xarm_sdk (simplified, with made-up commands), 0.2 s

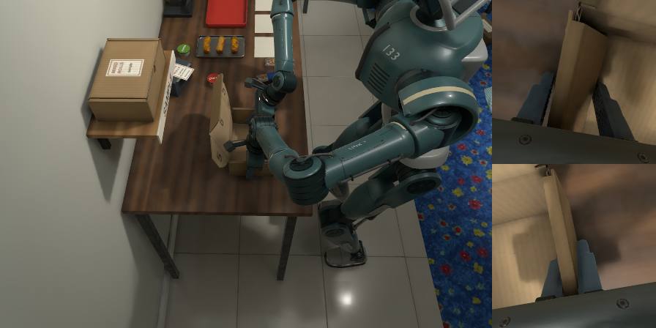R 454 -92 25, 53 0 -85, -1 -100 0, 9. L 450 104 23, 17 0 -99, -1 -100 0, 45. Base. Camera 442 764 1078, 2 -54 -84, -100 0 -2
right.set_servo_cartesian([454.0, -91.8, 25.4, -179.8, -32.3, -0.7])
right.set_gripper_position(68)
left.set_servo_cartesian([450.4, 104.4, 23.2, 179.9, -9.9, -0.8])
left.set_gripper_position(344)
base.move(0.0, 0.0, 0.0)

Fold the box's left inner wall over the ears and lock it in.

right.set_servo_cartesian([454.0, -91.3, 24.4, -179.8, -32.9, -0.9])
right.set_gripper_position(31)
left.set_servo_cartesian([451.2, 110.4, 21.8, 179.9, -9.9, -0.8])
left.set_gripper_position(245)
base.move(0.1, 0.0, 0.0)
